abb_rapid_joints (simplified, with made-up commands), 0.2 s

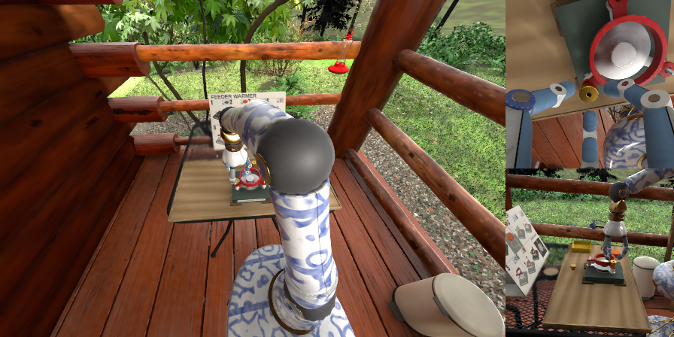R joints -33 15 -20 103 6 63 150, 469 119 865, 1 1 -100, -76 -65 -1, 39, tips 0 -27 146, 24 14 147, -24 14 146. Torso joints 353. Camera 18 137 1377, 68 -12 -73, -18 -98 0
MoveAbsJ [-33.2,15.1,-20.2,102.7,6.0,62.6,150.4], v10, fine, tool0;
g_MoveTo 38.9;
Set_thumb [0.0,-27.5,146.3];
Set_index [23.8,13.6,146.7];
Set_middle [-23.8,14.0,146.4];
Set_torso [352.9];

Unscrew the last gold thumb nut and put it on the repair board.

MoveAbsJ [-34.1,14.8,-20.5,103.2,6.1,62.9,154.9], v40, fine, tool0;
g_MoveTo 39.1;
Set_thumb [0.0,-27.6,146.2];
Set_index [24.0,13.2,146.6];
Set_middle [-23.9,14.1,146.3];
